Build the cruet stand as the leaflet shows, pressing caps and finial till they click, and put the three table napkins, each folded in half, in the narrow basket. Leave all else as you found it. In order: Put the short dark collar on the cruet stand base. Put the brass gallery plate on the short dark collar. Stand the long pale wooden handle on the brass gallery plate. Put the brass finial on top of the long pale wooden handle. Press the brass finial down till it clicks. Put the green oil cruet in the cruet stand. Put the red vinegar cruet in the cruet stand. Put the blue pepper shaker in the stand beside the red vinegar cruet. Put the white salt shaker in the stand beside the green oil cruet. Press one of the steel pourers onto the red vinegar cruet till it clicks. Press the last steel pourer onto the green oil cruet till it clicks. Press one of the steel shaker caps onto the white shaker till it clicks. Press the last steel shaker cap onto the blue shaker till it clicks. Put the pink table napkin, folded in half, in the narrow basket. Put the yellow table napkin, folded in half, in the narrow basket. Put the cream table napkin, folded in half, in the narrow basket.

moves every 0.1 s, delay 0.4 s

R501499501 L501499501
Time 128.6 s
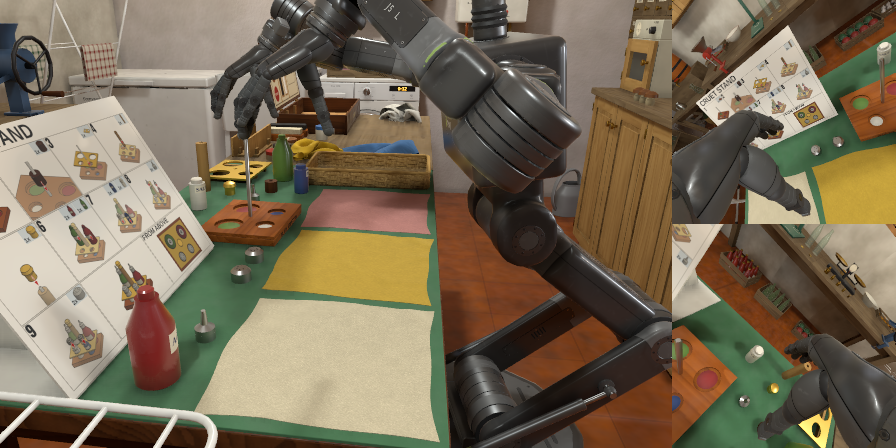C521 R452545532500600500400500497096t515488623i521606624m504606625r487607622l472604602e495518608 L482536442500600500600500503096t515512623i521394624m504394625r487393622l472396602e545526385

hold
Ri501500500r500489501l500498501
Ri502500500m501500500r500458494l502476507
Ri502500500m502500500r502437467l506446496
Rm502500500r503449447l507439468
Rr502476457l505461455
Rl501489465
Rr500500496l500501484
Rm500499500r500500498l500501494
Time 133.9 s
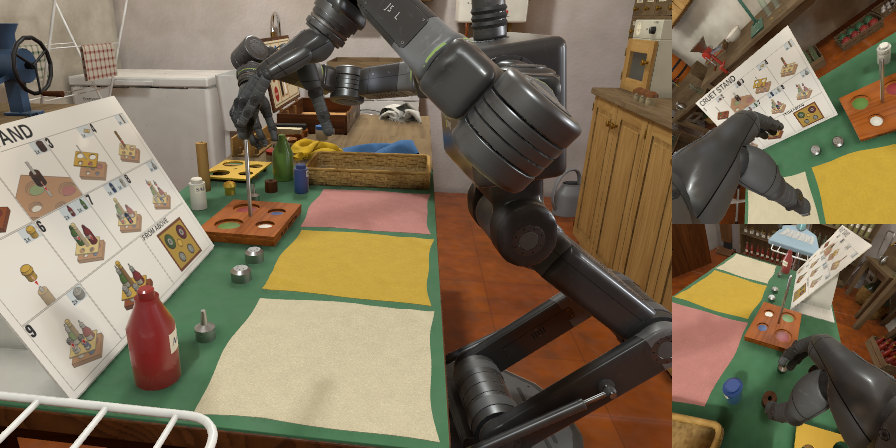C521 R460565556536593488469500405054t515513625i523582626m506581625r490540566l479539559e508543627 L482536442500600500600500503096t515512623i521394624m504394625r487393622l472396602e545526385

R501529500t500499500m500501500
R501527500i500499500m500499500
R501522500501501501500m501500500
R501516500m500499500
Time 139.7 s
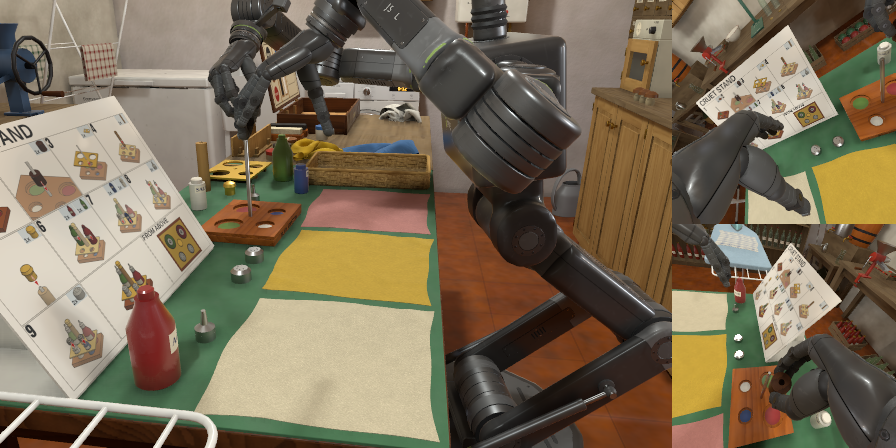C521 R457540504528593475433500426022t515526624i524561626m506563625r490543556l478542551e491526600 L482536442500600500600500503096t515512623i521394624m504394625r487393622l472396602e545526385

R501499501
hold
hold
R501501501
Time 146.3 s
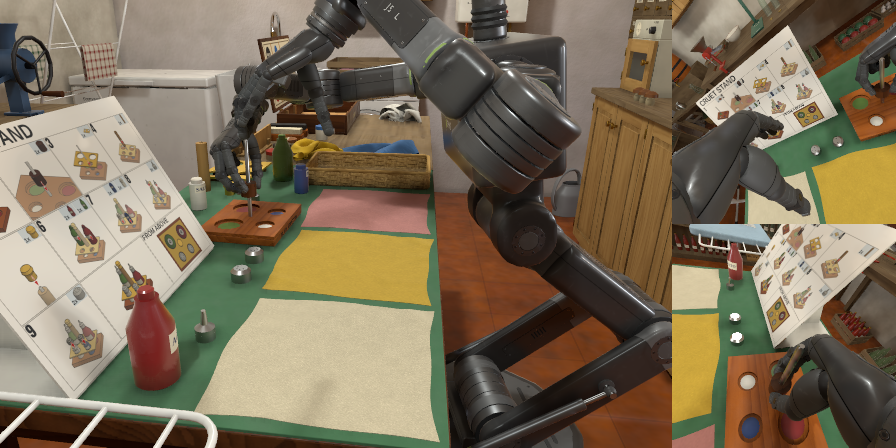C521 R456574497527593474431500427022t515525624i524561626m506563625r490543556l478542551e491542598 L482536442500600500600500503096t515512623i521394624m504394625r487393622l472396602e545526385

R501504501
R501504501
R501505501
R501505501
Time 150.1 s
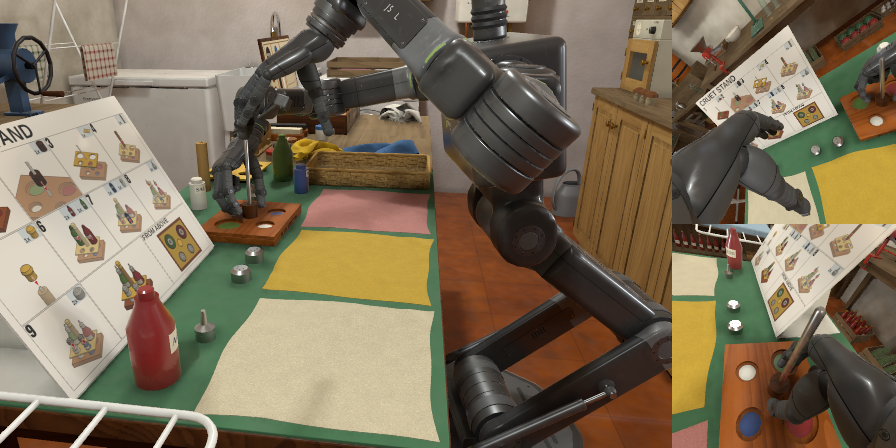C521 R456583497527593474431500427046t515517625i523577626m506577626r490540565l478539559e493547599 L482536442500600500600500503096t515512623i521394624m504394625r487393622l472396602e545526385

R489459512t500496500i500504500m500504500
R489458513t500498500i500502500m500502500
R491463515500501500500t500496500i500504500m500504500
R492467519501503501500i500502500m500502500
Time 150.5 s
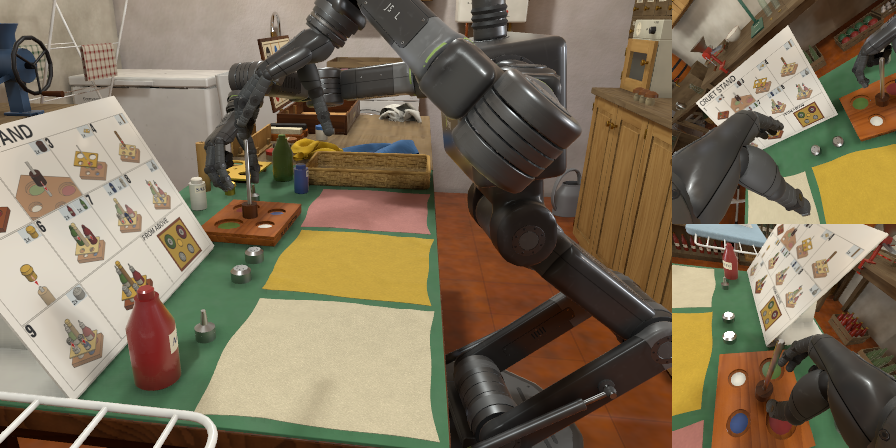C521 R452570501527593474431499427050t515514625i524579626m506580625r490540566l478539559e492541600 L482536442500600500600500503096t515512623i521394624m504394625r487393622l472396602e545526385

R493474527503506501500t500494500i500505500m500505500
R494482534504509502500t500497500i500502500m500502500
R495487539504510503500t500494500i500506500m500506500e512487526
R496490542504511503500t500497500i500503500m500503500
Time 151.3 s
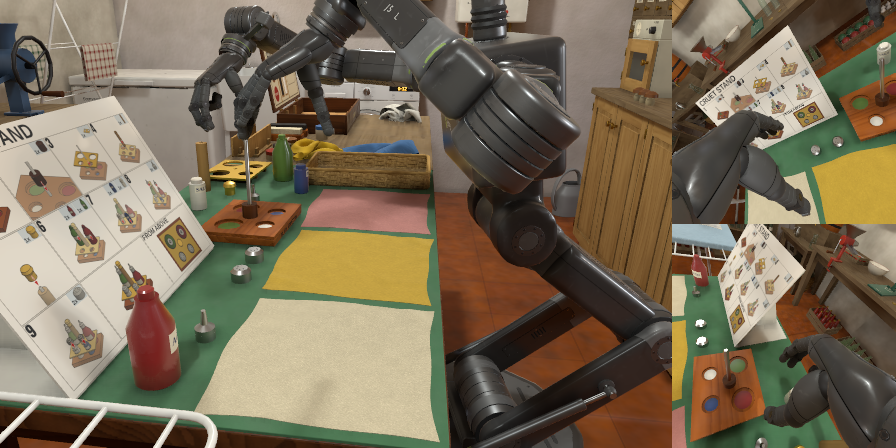C521 R444547521519595476421500438068t515505625i524588626m506588625r490540566l478539559e494527609 L482536442500600500600500503096t515512623i521394624m504394625r487393622l472396602e545526385

R496493542505512502500t500494500i500506500m500506500
R497497542505512502500e516493519
R498503540505513501500t501496500i500504500m500504500
R497507541505514501500t501497500i500503500m500504500
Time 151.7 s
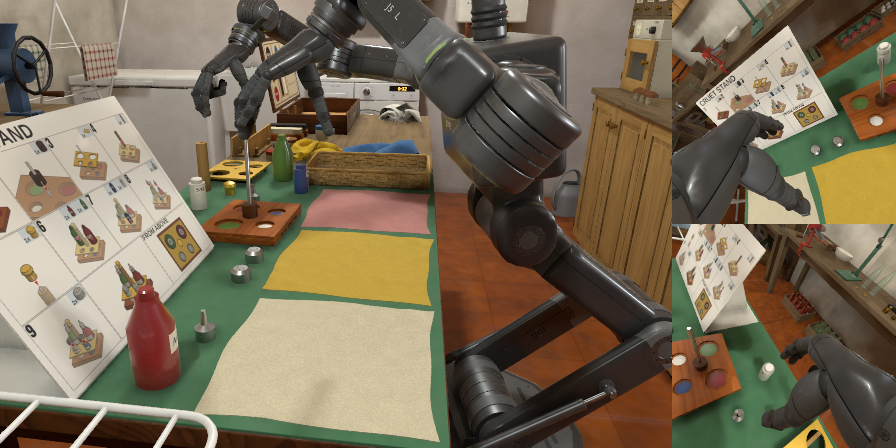C521 R442544537512597480413501451079t515500625i524593626m506594625r490540566l478539559e501524620 L482536442500600500600500503096t515512623i521394624m504394625r487393622l472396602e545526385

R497510541505514501500
R498511541504514500500t500497499i500502499m500503500
R498511540504513500500
R498510540505513500500t500498500i500504499m500502500
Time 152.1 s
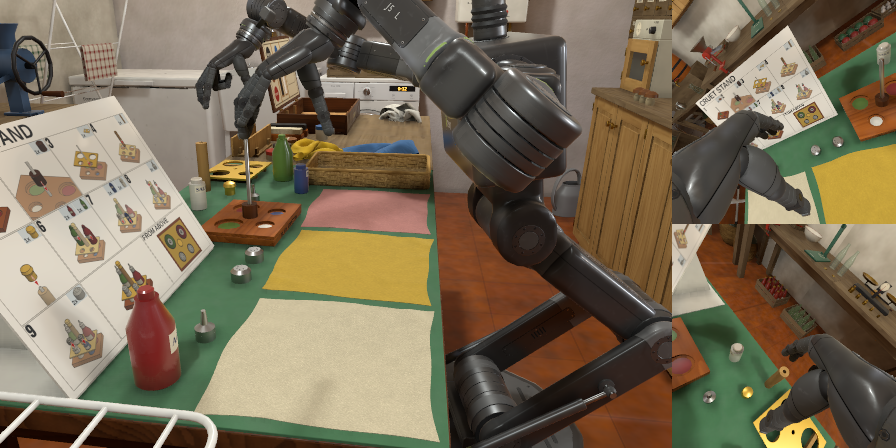C521 R439543558505599486404501472092t515493625i524601626m507600625r490540566l478539559e507521628 L482536442500600500600500503096t515512623i521394624m504394625r487393622l472396602e545526385

R498510540505514500500e513500511
R498511540505514500500t500499500m500502500e514500511
R498510537504513501500t500499500i500503499
R498508532504511501500i500503499m500502500
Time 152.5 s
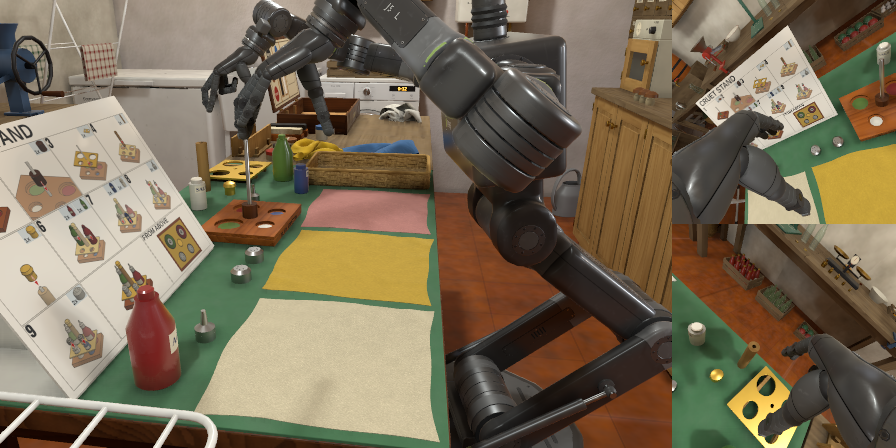C521 R437548576502600491400501492096t515490624i524600626m507603625r490540566l478539559e514523635 L482536442500600500600500503096t515512623i521394624m504394625r487393622l472396602e545526385

R498506523503508500500
R499503515502505500500t500499500
R501501507
hold
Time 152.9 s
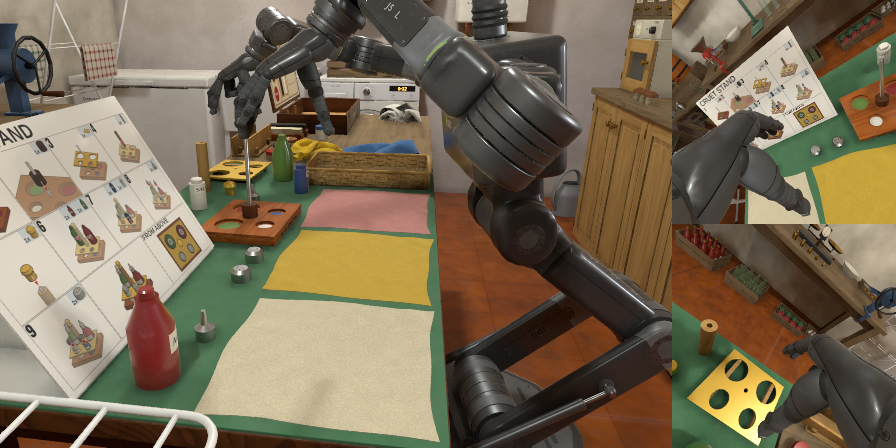C521 R436553593500600497401501512096t515489623i524604625m507605625r490540566l478539559e519524639 L482536443500600500600500503096t515512623i521394624m504394625r487393622l472396602e545525385

R501499500
hold
hold
Rt500497499i500504498m500502499r500500501
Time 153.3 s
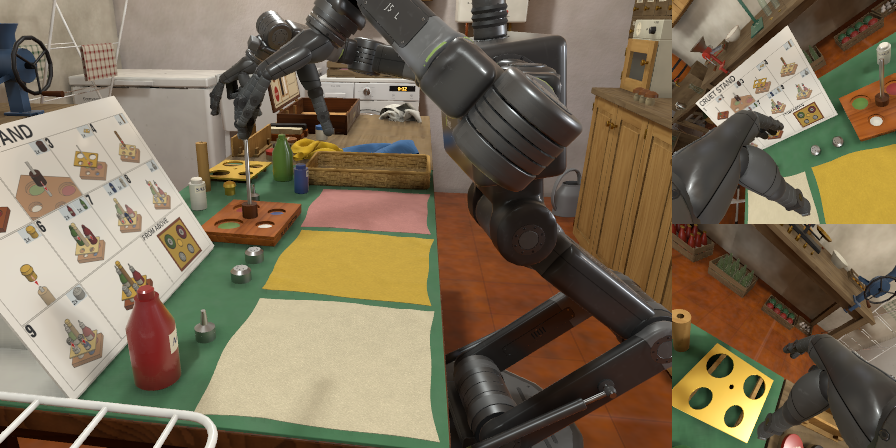C521 R435555598500600500402500519096t515488623i524606624m507606625r490540566l478539559e521525641 L482536442500600500600500503096t515512623i521394624m504394625r487393622l472396602e545526385

Rt499489495i499512493m499508495r500500512l501499507
Rt498482490i498518489m498515491r497523541l499506529
Rt502481486i498523484m498516489r494565546l495539545
Rt503486488i498516487m498515488r496582526l488576524
Rt501493493m499510491r500564501l492575497
Rt497498497i500502496r503533489l495545482
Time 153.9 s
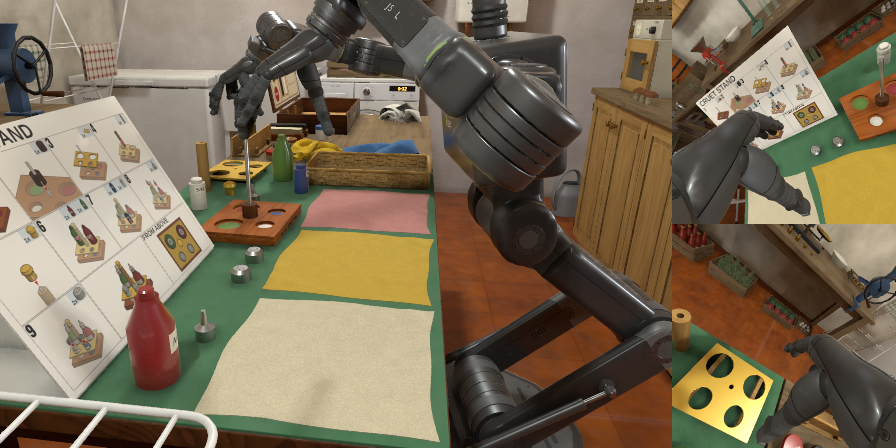C521 R435555598500600500402500519096t515481620i523611622m506611623r490539574l479538564e521525641 L482536442500600500600500503096t515512623i521394624m504394625r487393622l472396602e545525385

Rt498499499r502514492l501516488
Rl501505495
Rt501502502i500497503m500499501r500502498l501504496
Rt500509508i500490510m500494506r500497503l501501499
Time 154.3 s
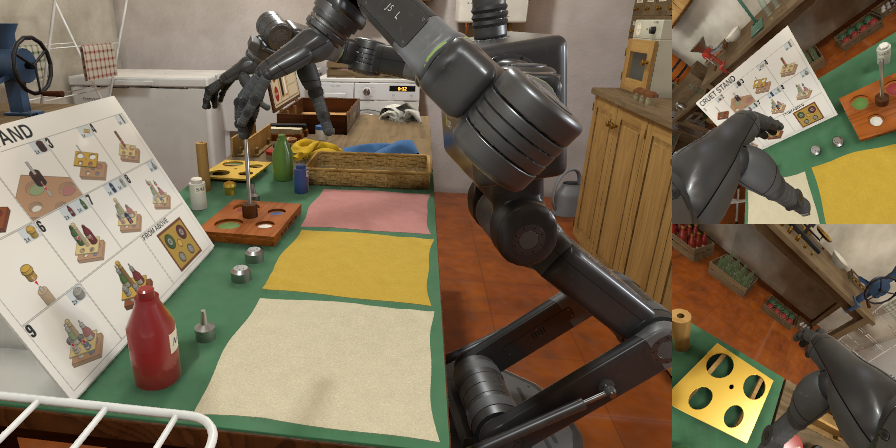C521 R435555598500600500402500518096t516464607i521629608m504629609r486621610l469614594e521525641 L482536443500600500600500503096t515512623i521394624m504394625r487393622l472396602e545525385

Rt502516512i500485512m500486512r500491509l501495505
Rt499519513i500481513m500483514r500481514l501490510
Rt501516509i500487507m500488509r500485511l502483515
Ri500490505m500488506l502486511
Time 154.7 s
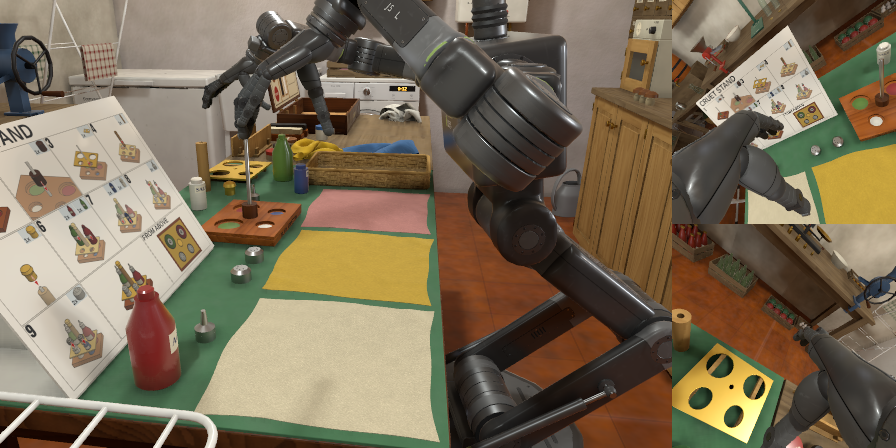C521 R435555598500600500402500518096t515465608i521628609m504629609r487630604l469624585e521525641 L482536443500600500600500503096t515512623i521394624m504394625r487393622l472396602e545526385

Rt500504502i500495502r500492504l501491507
Rr500494503
Rl500499501
R500502500
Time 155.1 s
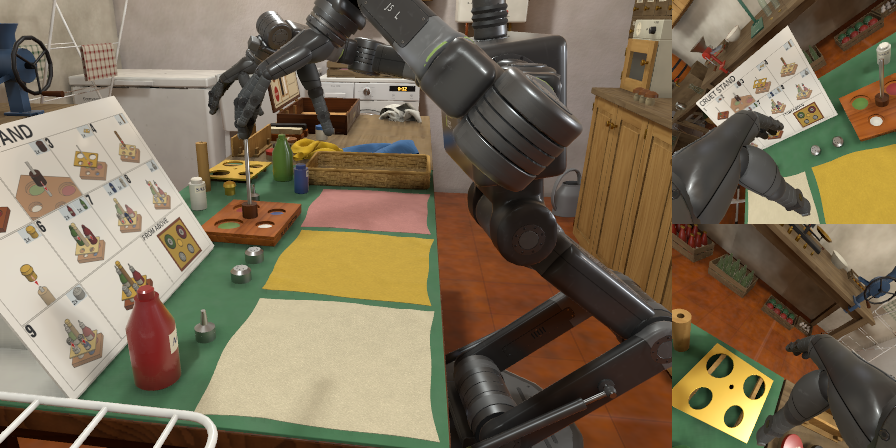C521 R435555598500600500402500518096t515485622i521608623m504613623r488613618l471611598e521525641 L482536442500600500600500503096t515512623i521394624m504394625r487393622l472396602e545526385

R499506500500501500500
R498513500
R496518500
R496523501500501500500
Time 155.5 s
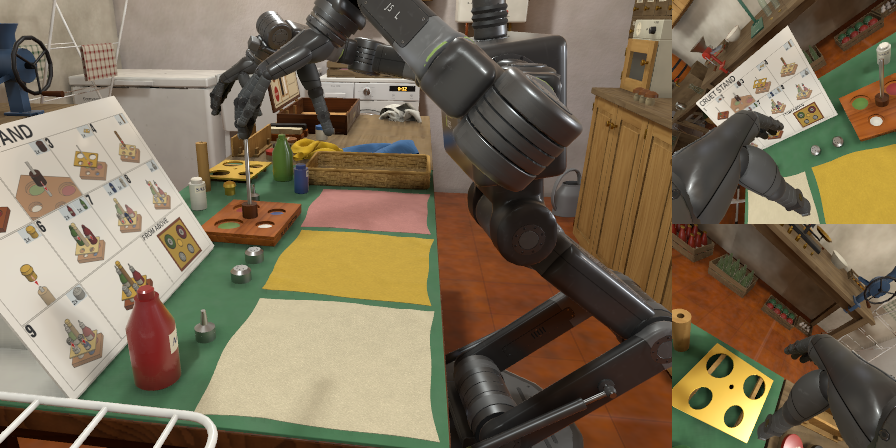C521 R435555598500600500402500518096t515488623i521605624m504606625r488607621l472605602e521525641 L482536442500600500600500503096t515512623i521394624m504394625r487393622l472396602e545526385

R495525501
R496526501500501500500
R496525500e498506499
R497526500500501501500
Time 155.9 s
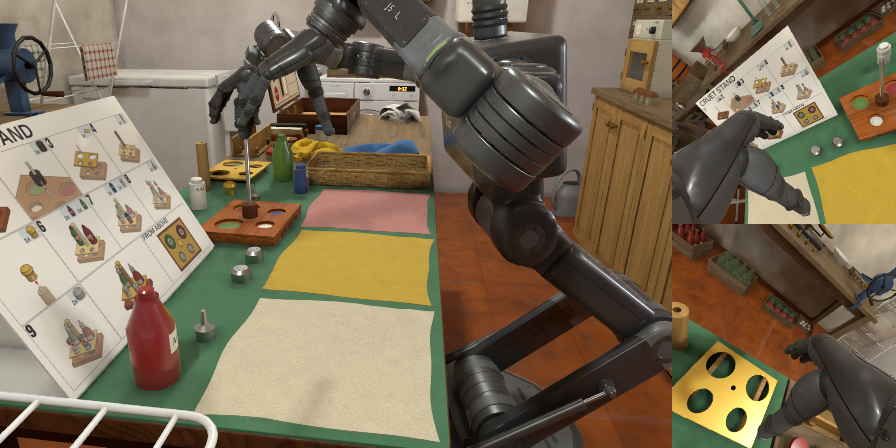C521 R433562598500600500402500520096t515488623i521605624m504606625r488607622l472604602e520527640 L482536442500600500600500503096t515512623i521394624m504394625r487393622l472396602e545526385

R498525500
R499524500
R500520500
R501514500
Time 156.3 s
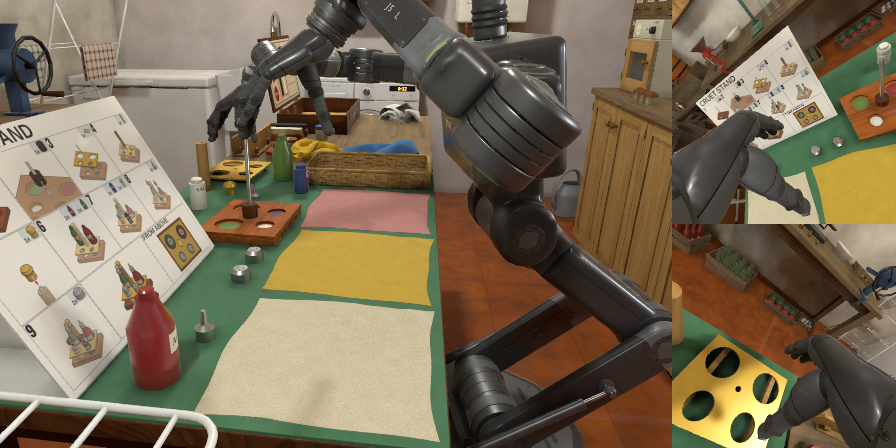C521 R431574598501600500402501521096t515488623i521605624m504606625r488607622l472604602e520531640 L482536443500600500600500503096t515512623i521394624m504394625r487393622l472396602e545526385

R501509500
hold
R501500500
hold
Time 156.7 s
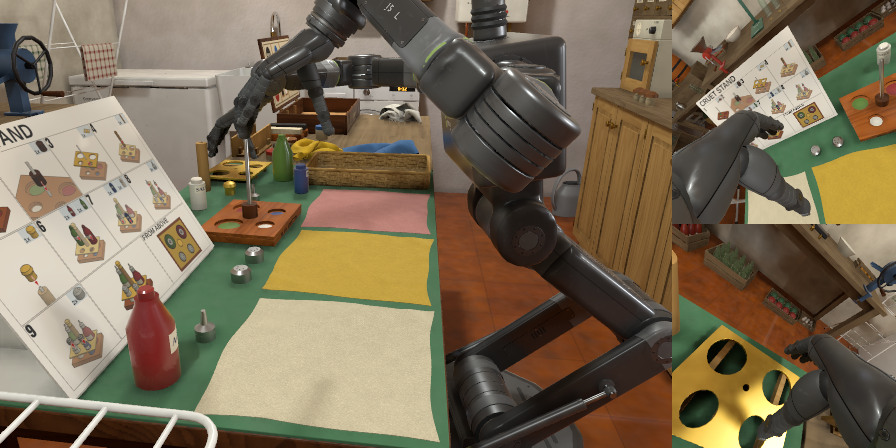C521 R431584598500600500402500521096t515488623i521605624m504606625r488607622l472604602e519534640 L482536443500600500600500503096t515512623i521394624m504394625r487393622l472396602e545526385

hold
R500500501
R500502501
R501503500
R501504500
R501504500501500500500
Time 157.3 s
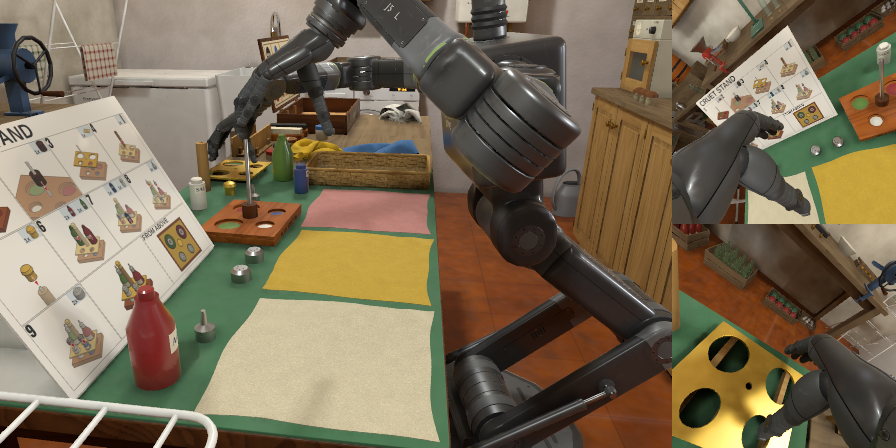C521 R431586598500600500402500521096t515488623i521605624m504606625r488607622l472604602e520535640 L482536442500600500600500503096t515512623i521394624m504394625r487393622l472396602e545526385

R501503500
R501503500
R501504500
R501504500
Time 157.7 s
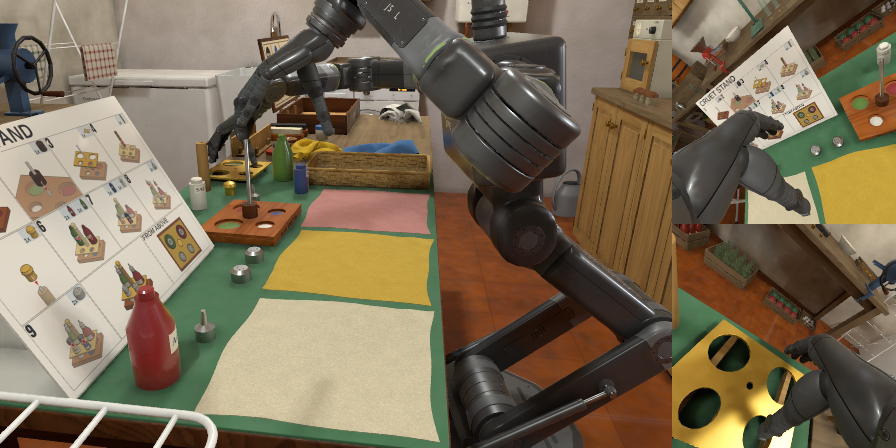C521 R430587598500600500402500521096t515488623i521605624m504606625r488607622l472604602e520536640 L482536442500600500600500503096t515512623i521394624m504394625r487393622l472396602e545526385

R501503500
R501502500
R501501500
hold
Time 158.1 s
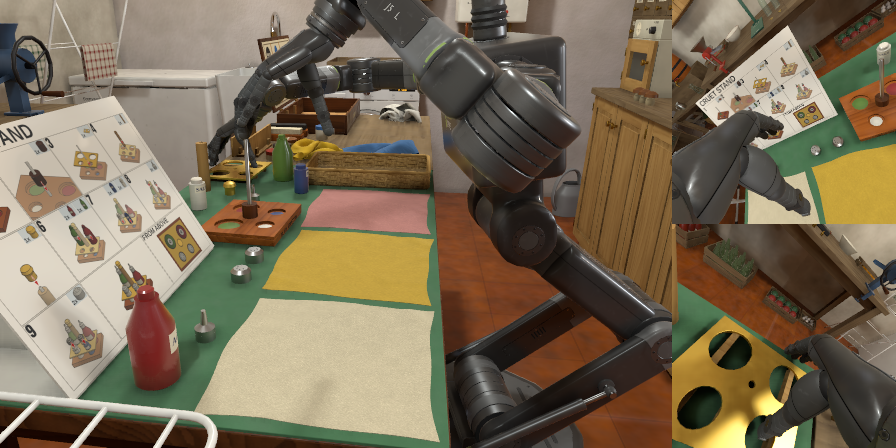C521 R430589599500600501402500521096t515488623i521605624m504606625r488607622l472604602e519537639 L482536442500600500600500503096t515512623i521394624m504394625r487393622l472396602e545526385

hold
hold
Rt500510501i500495501m500495500r500495500l500497502
hold
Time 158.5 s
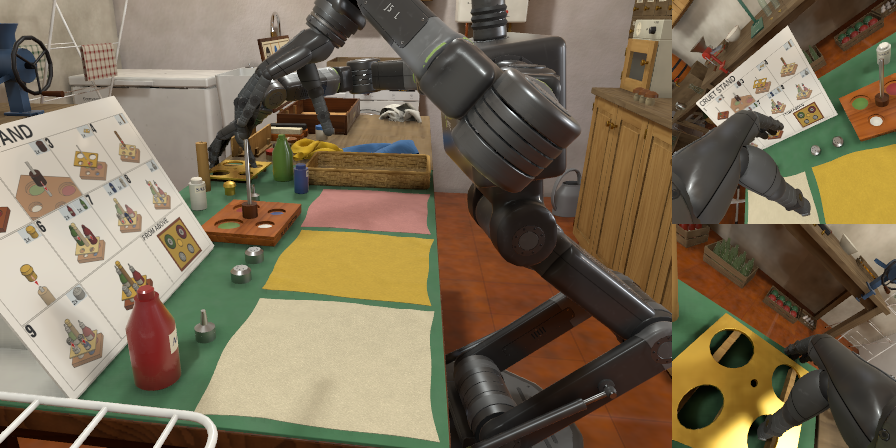C521 R430591599500600501402500521096t515488623i521605624m504606625r488607622l472604602e519537639 L482536442500600500600500503096t515512623i521394624m504394625r487393622l472396602e545526385

Rt500508501i500495501m500495500r500495500l500497502
Rt500502500i500503499m500495500r500495500l501496502
Ri500505499m500495500r500495500
Rm500495500r500495500l500497502
Rm500495500r500495500l500497501
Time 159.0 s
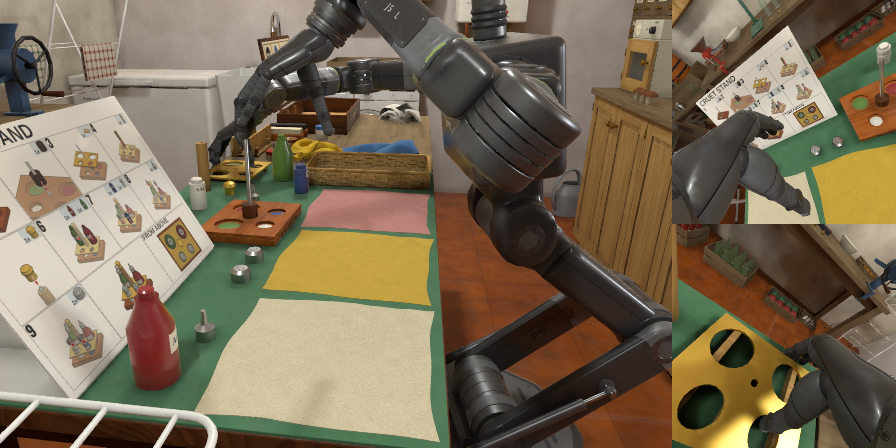C521 R430591599500600501402500521090t515496624i521599626m504602625r488602622l472602604e519537639 L482536442500600500600500503096t515512623i521394624m504394625r487393622l472396602e545526385

Rm500495500r500495500l500496502
Rt500508501i500497501m500499500r500499500
Rt500520501i500491502m500498500r500498500
Rt501531500i500485503m500495500r500497500
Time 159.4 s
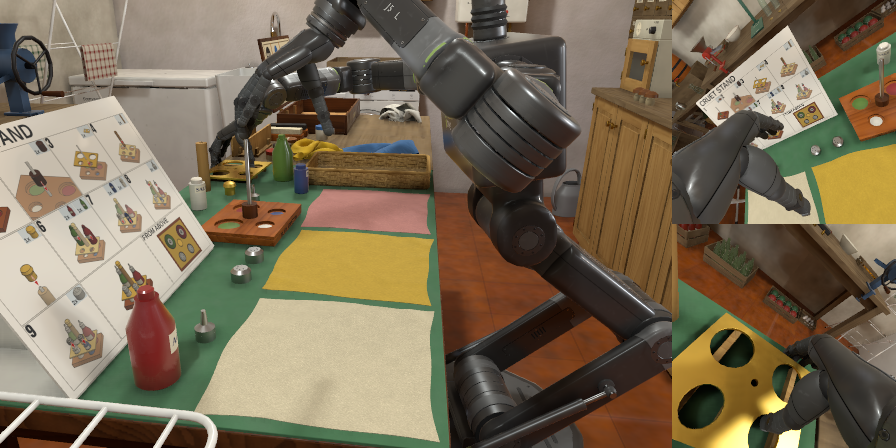C521 R431591598500600501402500521089t515496624i521603625m504596625r488596622l472598606e519537639 L482536442500600500600500503096t515512623i521394624m504394625r487393622l472396602e545526385

Rt501532499i500486502m500491499r500494501
Rt501531499i500487502m500489500r500493501
hold
hold
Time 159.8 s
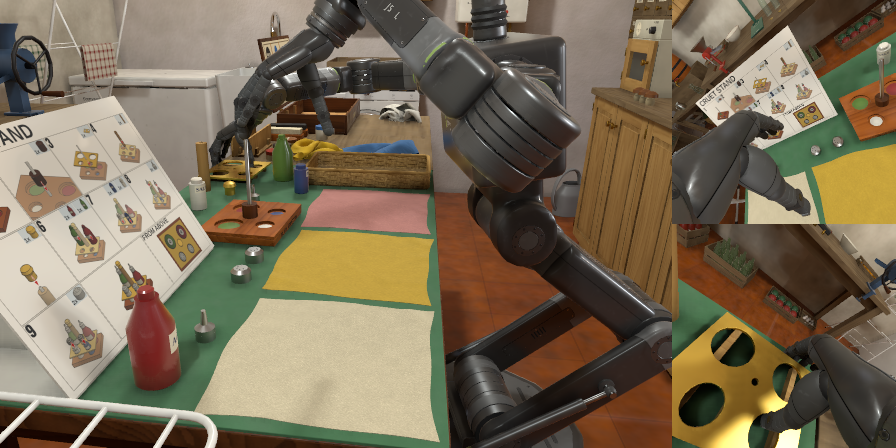C521 R431591598500600501402500521083t515499624i521599626m504596625r488597621l472594607e519537639 L482536443500600500600500503096t515512623i521394624m504394625r487393622l472396602e545526385

Rt500531498
hold
R501497500
R501494500
R501490500
R501487500
R500485500
R500483500i499486501l500498501e499492500
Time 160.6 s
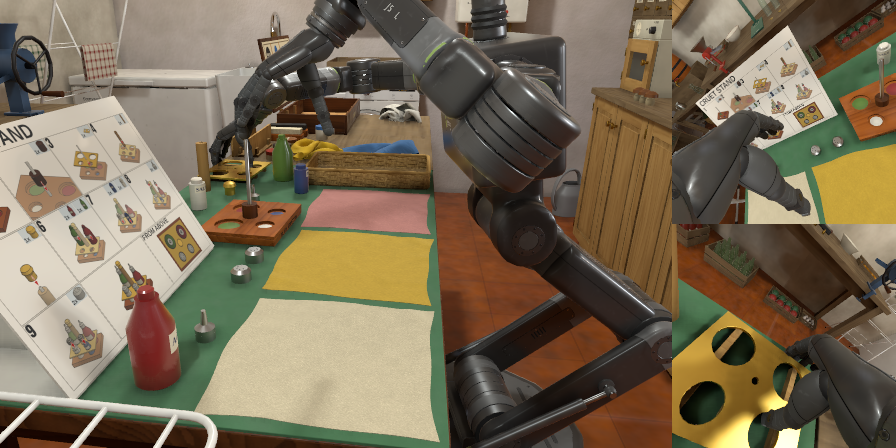C521 R431591599500600501402500521081t516500624i521597626m504595626r487596621l472594607e519537639 L482536443500600500600500503096t515512623i521394624m504394625r487393622l472396602e545526385

R501484500499500500500e499491500
R501486500
R501489500
R501492500
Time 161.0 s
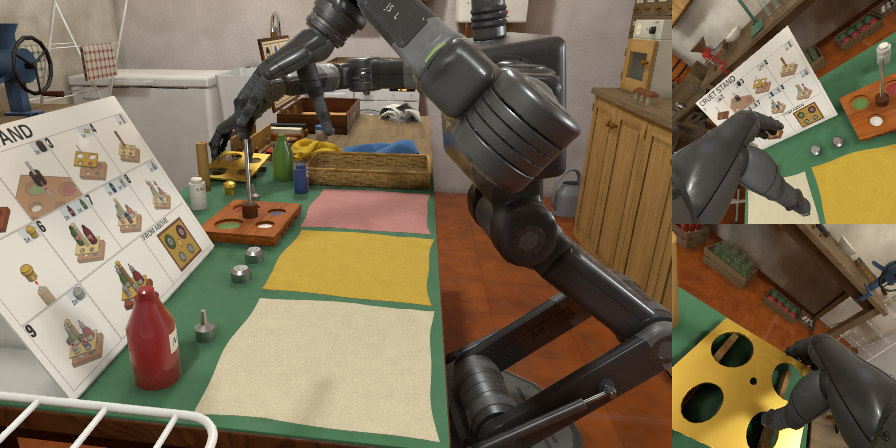C521 R430586599500600501402500521080t516501624i521598626m504593626r487595622l472596607e519536639 L482536443500600500600500503096t515512623i521394624m504394625r487393622l472396602e545526385

Rt498530498i500487502m501493499r501495500
hold
R501497500
hold
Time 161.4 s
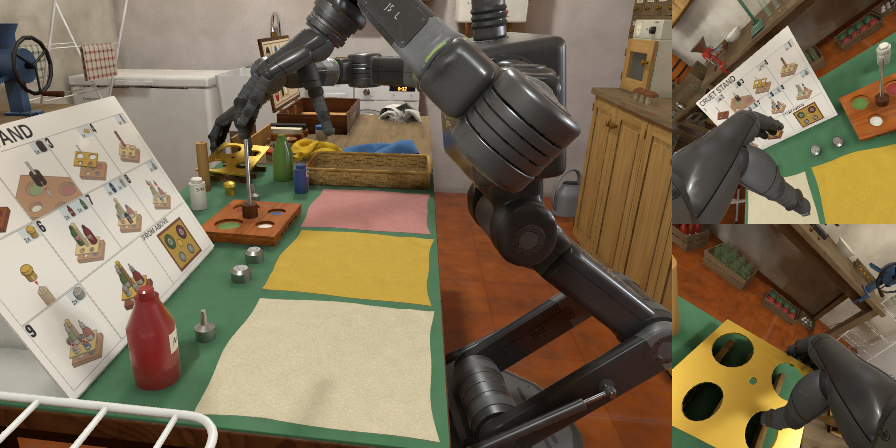C521 R430581599500600500402500521079t516501624i520597626m504592626r487594622l472596607e519533640 L482536443500600500600500503096t515512623i521394624m504394625r487393622l472396602e545526385

hold
hold
R501494500498500500500t498540495i500481502m501491499r501494500
R501489500497500500500t498542494i500480502m501490499l499496502
R500482501496500500500
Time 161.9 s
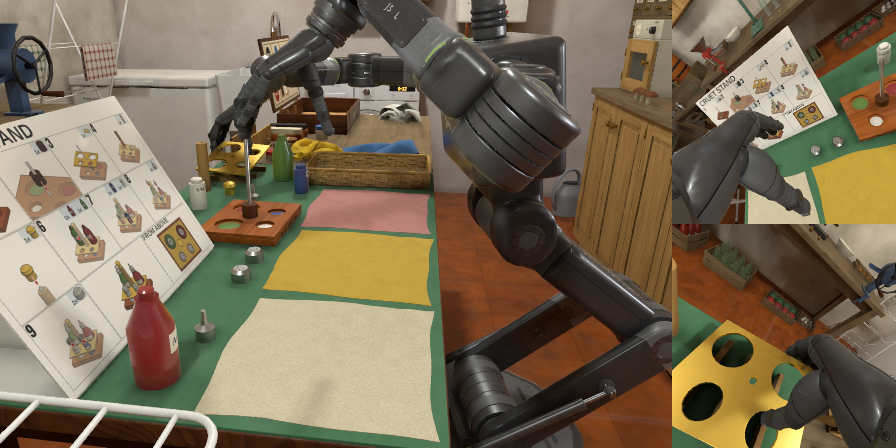C521 R431581599500600500402500521079t516501624i520597626m504592625r488593622l473596607e519533640 L482536443500600500600500503096t515512623i521394624m504394625r487393622l472396602e545526385

R500476502495499500500r500494500
R501471503493499500500
R501468503492499500500
R501467502493498500500
R500469501493498500500
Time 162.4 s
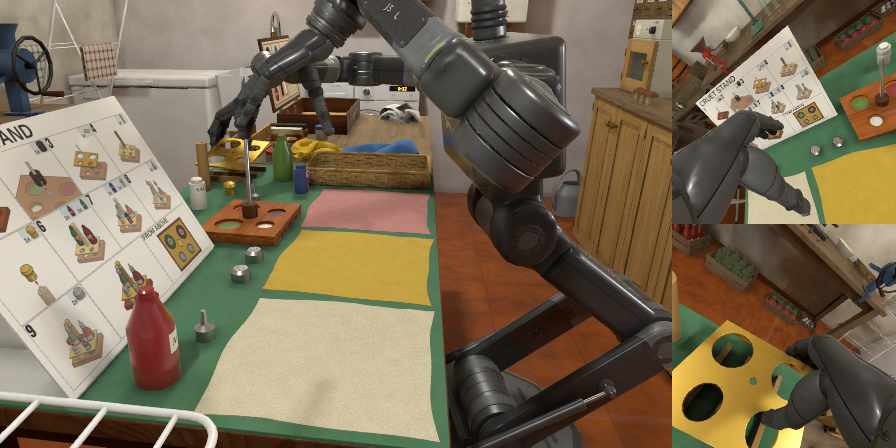C521 R430577599500600497402500521078t516501624i520597626m504592625r488593621l472596607e520532640 L482536443500600500600500503096t515512623i521394624m504394625r487393622l472396602e545526385

R501470498493499500500
R502472495494499500500
R503475489496499500500e498490498
R505479483497500500500
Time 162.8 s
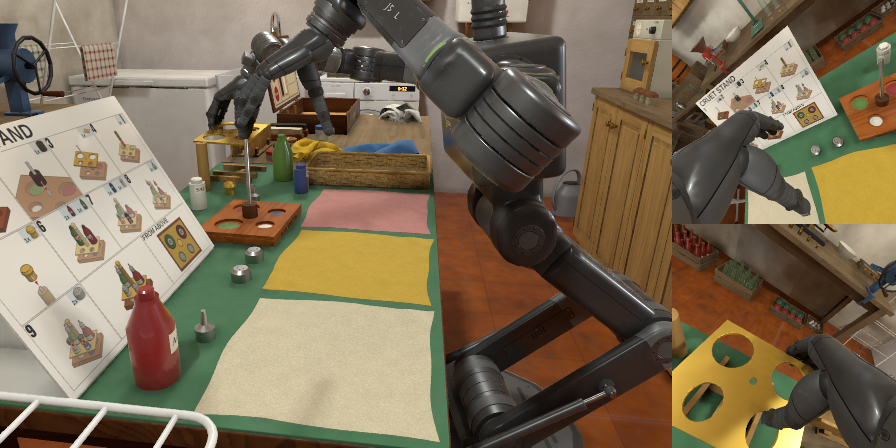C521 R430565599500599487402503519078t515501624i520597626m504592625r487593621l472596607e522529641 L482536443500600500600500503096t515512623i521394624m504394625r487393622l472396602e545526385

R506482478
R507484475
R507485474
R507486473
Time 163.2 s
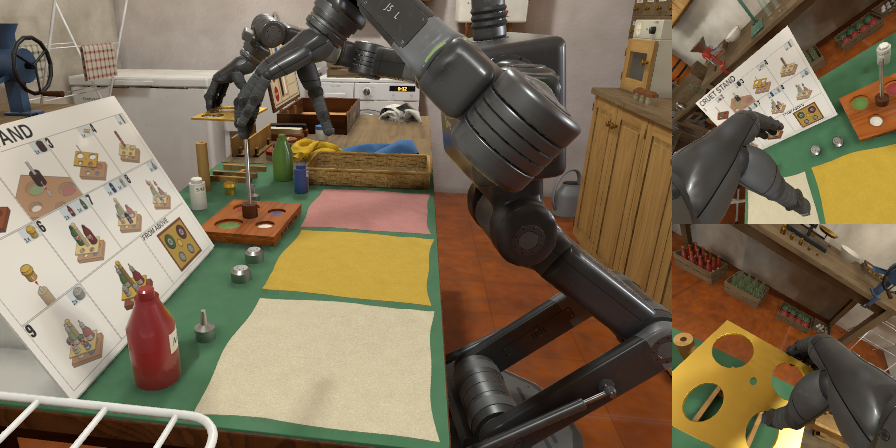C521 R431554597500598479402504517078t515501624i520597626m504592625r487593621l472596607e521526641 L482536443500600500600500503096t515512623i521394624m504394625r487393622l472396602e545526385

R507485473
R507485472
R507487473
R508489473e489492489
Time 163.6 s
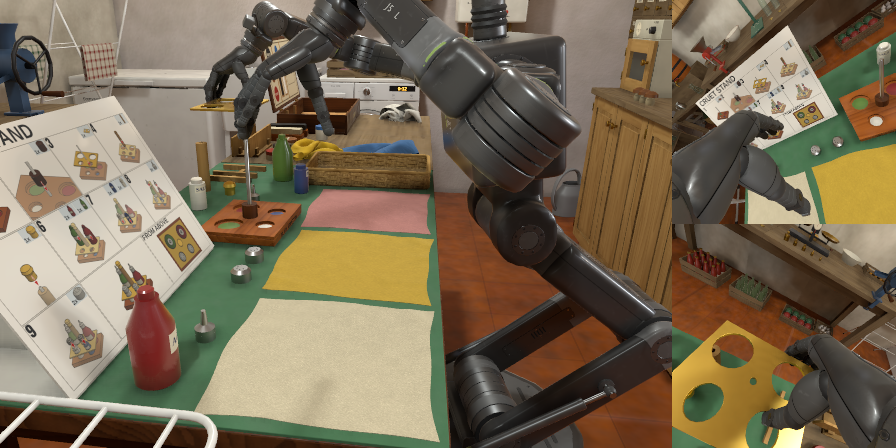C521 R433547586500598478402504517078t515501624i520597626m504592625r487593621l472596607e518524638 L482536443500600500600500503096t515512623i521394624m504394625r487393622l472396602e545526385

R508490473e490491489
R508492472e489493488
R509495472e489495488
R509498472e489495487
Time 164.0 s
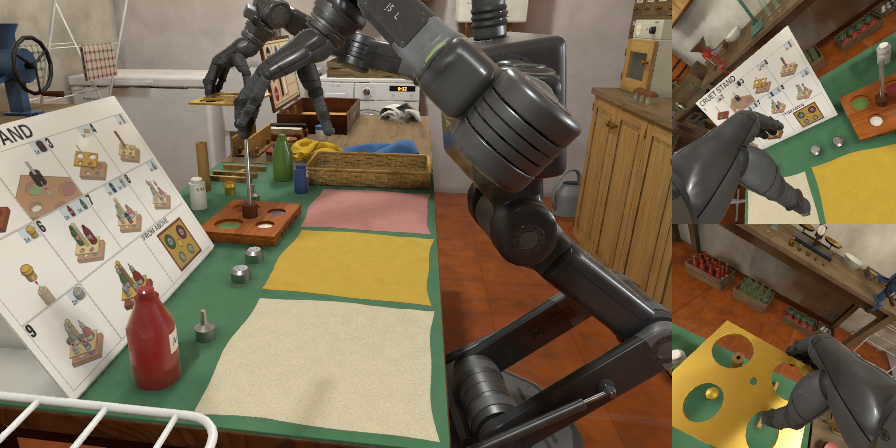C521 R436542575500598478402504517078t515501624i520597626m504592625r487593621l472596607e513521634 L482536442500600500600500503096t515512623i521394624m504394625r487393622l472396602e545526385

R509497472
R509497472t498541494i501480502r501493501l500495502
R509498471
R509498471
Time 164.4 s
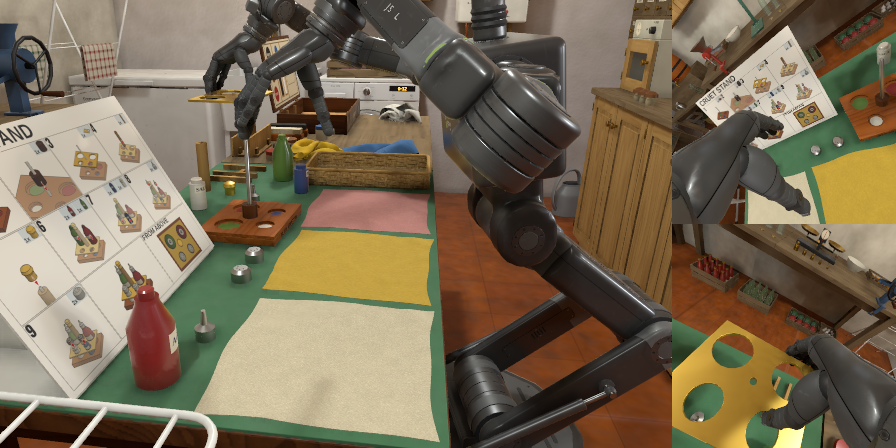C521 R439540562500598479402504517078t515501624i520597626m504592625r487593621l472596607e509518629 L482536442500600500600500503096t515512623i521394624m504394625r487393622l472396602e545526385

R509498472
R509498472
R509497472
R510498472i500481502m500491500r501494500l499494502e490494481
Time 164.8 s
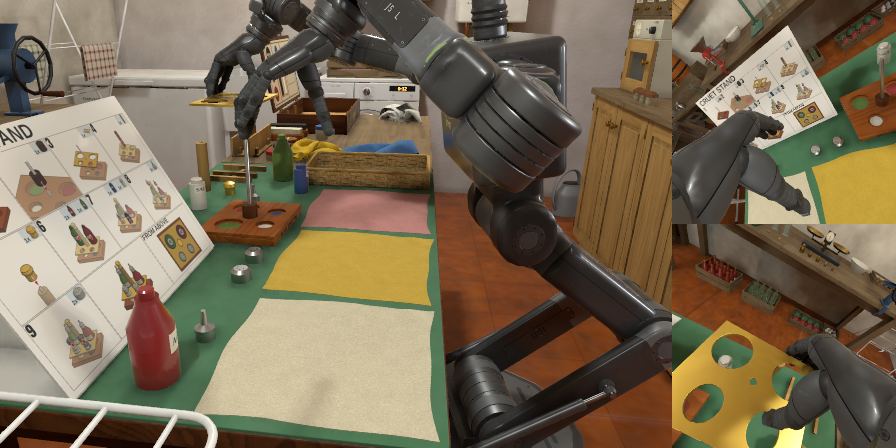C521 R443540550500598479402504517078t515501624i521597626m504592625r488593622l472596607e504516622 L482536442500600500600500503096t515512623i521394624m504394625r487393622l472396602e545526385

R510498472e491492480
R509498472
R509498472
R509500472
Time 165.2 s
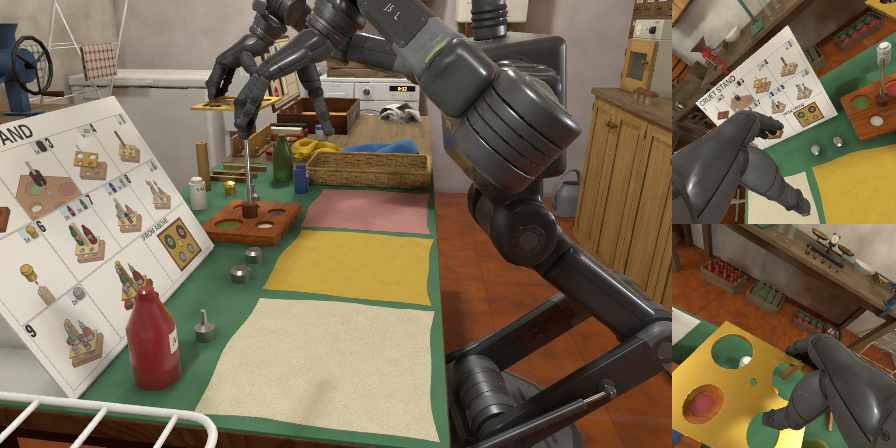C521 R447540537500598479402504517079t514501624i521597626m504592625r488593622l473596607e499515614 L482536442500600500600500503096t515512623i521394624m504394625r487393622l472396602e545526385

R507501473
R507502473
R506504476
R505504479t500542495
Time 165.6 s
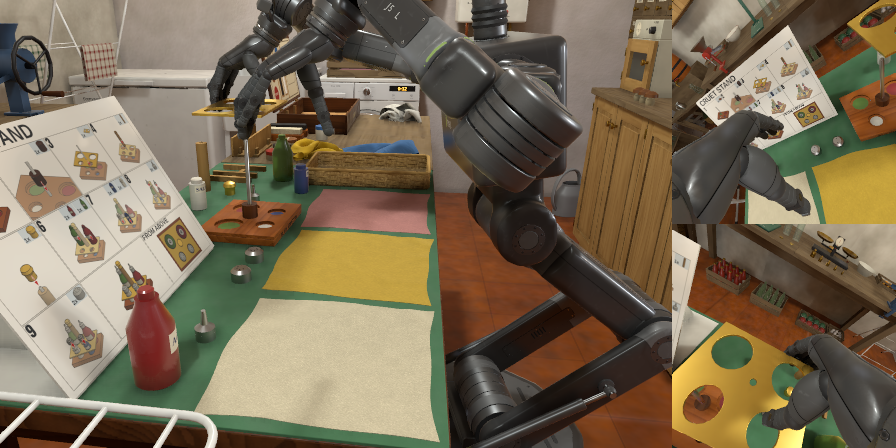C521 R451540524500598479402504517079t514501624i521597626m504592625r488593621l472596606e495512605 L482536442500600500600500503096t515512623i521394624m504394625r487393622l472396602e545525385

R504503484e497498487
R503502490
hold
R501498500
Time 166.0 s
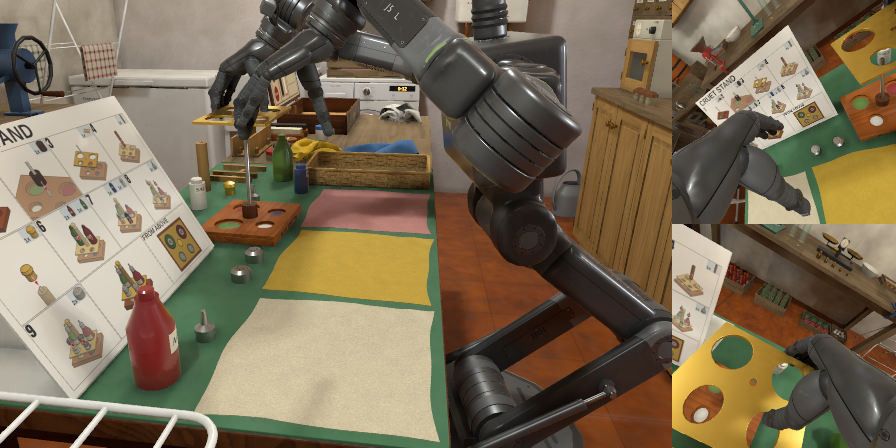C521 R453541512500598479402504517079t514501624i521597626m504592625r488593621l472596606e491512595 L482536442500600500600500503096t515512623i521394624m504394625r487393622l472396602e545525385

hold
hold
R501499501
R501500501
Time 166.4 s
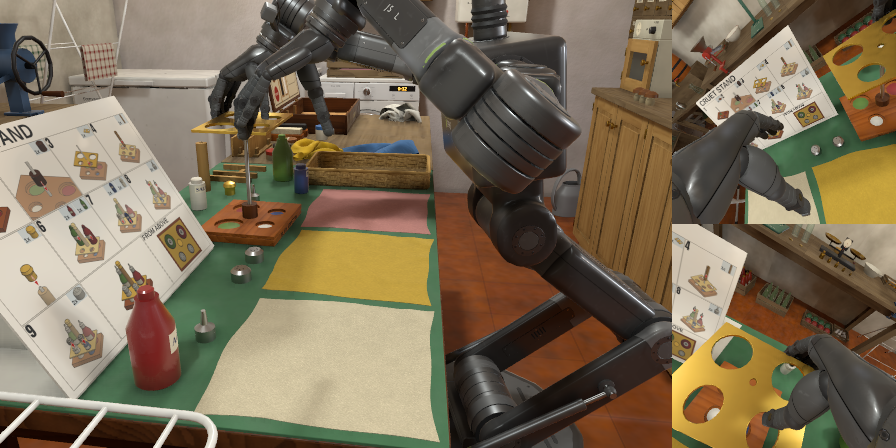C521 R454543507500598479402504517079t514501624i521597626m504592625r488593621l472596606e490511590 L482536442500600500600500503096t515512623i521394624m504394625r487393622l472396602e545526385

R502502502499500500500t501542495i499481502r500494500l498494503
R502503502498500500500
R502505502
R502505501498500500500
R501505501
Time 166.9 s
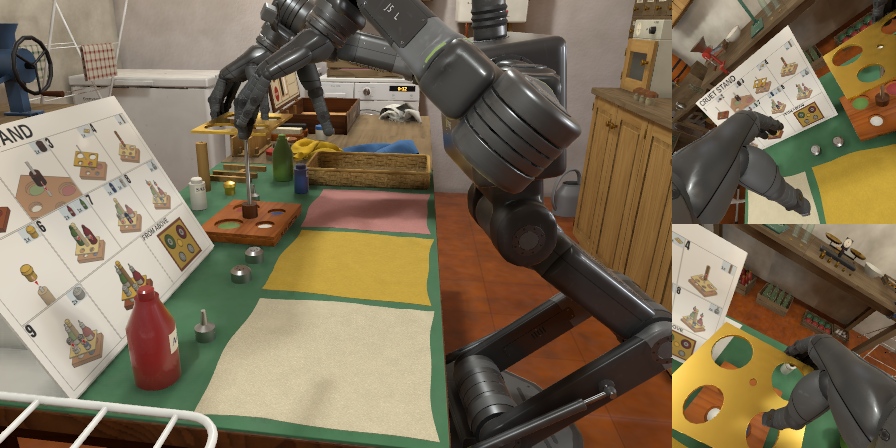C521 R454544507500598479402504517079t514501624i521597626m504592625r488593621l472596606e490511590 L482536442500600500600500503096t515512623i521394624m504394625r487393622l472396602e545526385

R501504501l500493502
R502502502499501500500
R502501502r501495501l500495502
Rr501496501l500495502
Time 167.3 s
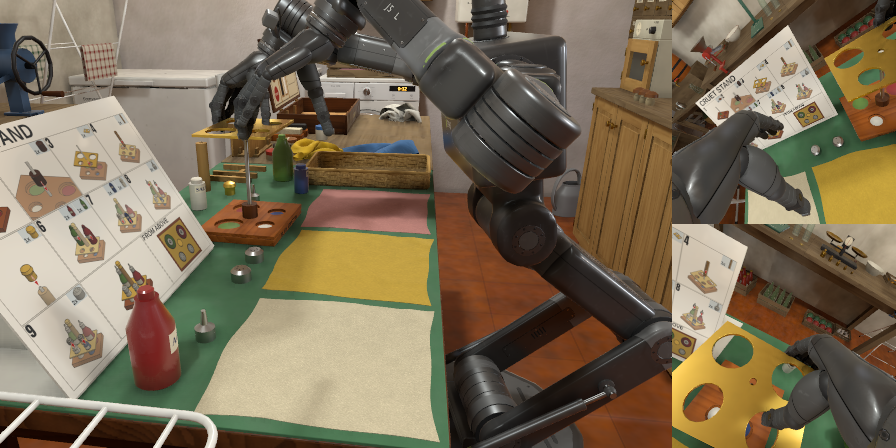C521 R454547507500597477402504517079t515501624i520597626m504592625r487593621l471596607e490514591 L482536442500600500600500503096t515512623i521394624m504394625r487393622l472396602e545526385

hold
Rt499541494m501491499r500494500
hold
R501498501
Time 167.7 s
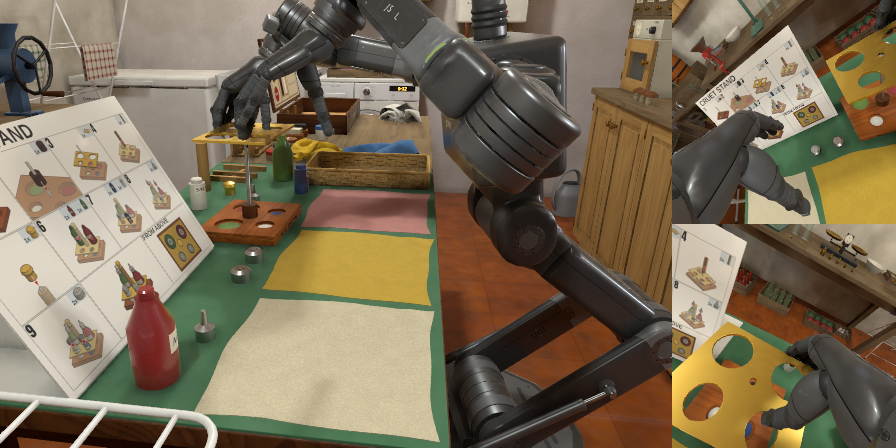C521 R455549507500597476402504518079t516501624i520597626m504591625r487592621l472595607e490515592 L482536442500600500600500503096t515512623i521394624m504394625r487393622l472396602e545526385

R501500501499499500500
R501502501
R501503501499499499500
R501503501
R501503501
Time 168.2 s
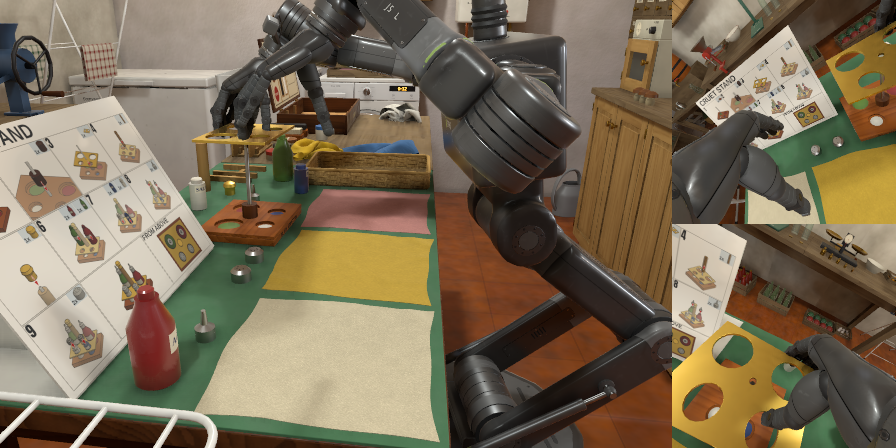C521 R454549507500597476402504518079t516501624i520597626m504591625r487592622l472595607e490515592 L482536442500600500600500503096t515512623i521394624m504394625r487393622l472396602e545526385

R501504501t498541495i501481502
R501504501
R501503501
R501503501
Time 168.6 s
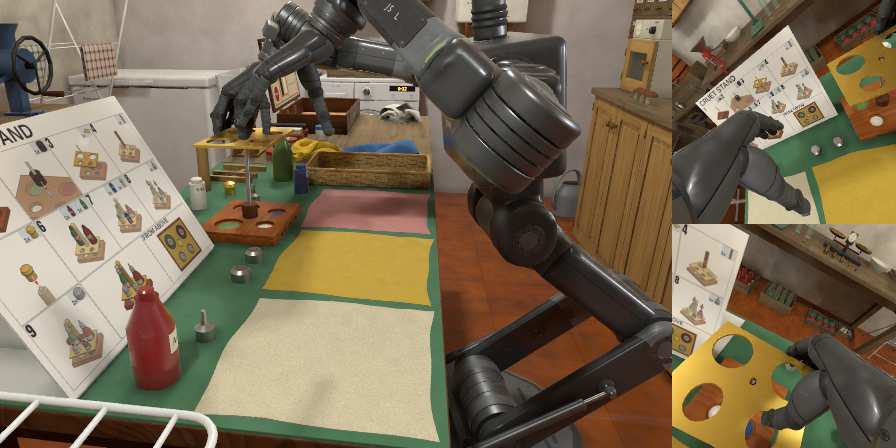C521 R454551507501597476402505517079t516501624i520597626m504591625r487592622l472595607e490516592 L482536442500600500600500503096t515512623i521394624m504394625r487393622l472396602e545526385

R501503501
R501503501
R501503501
R501504501
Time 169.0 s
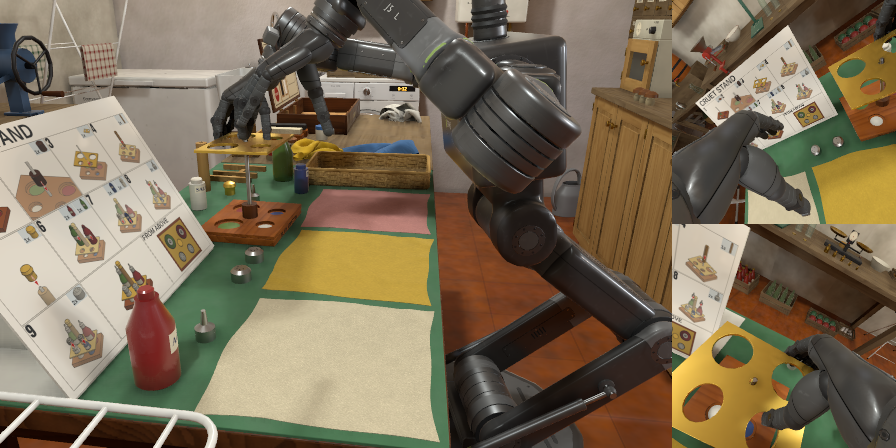C521 R454554507501597476402505517079t515501624i521597626m504591625r487592622l472595607e490518593 L482536442500600500600500503096t515512623i521394624m504394625r487393622l472396602e545526385

R501503501
R502503501
R502503501
R501504501
